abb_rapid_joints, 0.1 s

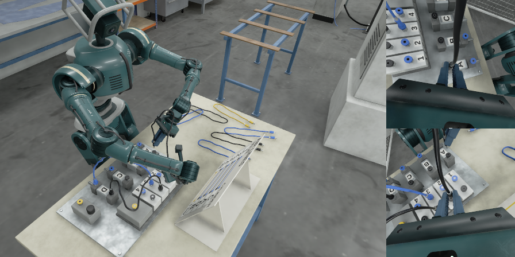R joints 85 35 -100 51 129 -104 -128, 488 -244 136, -54 42 -73, 59 81 2, 12. L joints 75 14 -89 93 105 -63 -52, 347 -113 124, -35 -50 -79, -83 56 1, 11. Torso joints 456. Base. Camera 821 -922 1038, -26 70 -66, 92 40 6
T_ROB_R: MoveAbsJ [84.7,34.9,-100.0,50.8,129.2,-103.9,-128.1], vmax, fine, tool0;
T_ROB_R: g_MoveTo 11.6;
T_ROB_L: MoveAbsJ [75.5,13.6,-89.3,93.0,104.9,-62.9,-51.9], vmax, fine, tool0;
T_ROB_L: g_MoveTo 11.3;
Set_torso [455.8];
Set_base [0.0,0.0,0.0];

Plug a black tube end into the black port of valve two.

T_ROB_R: MoveAbsJ [84.1,34.9,-100.2,50.8,128.9,-103.1,-128.5], vmax, fine, tool0;
T_ROB_R: g_MoveTo 0.0;
T_ROB_L: MoveAbsJ [75.0,13.4,-89.8,92.7,104.4,-62.4,-52.1], vmax, fine, tool0;
T_ROB_L: g_MoveTo 0.0;
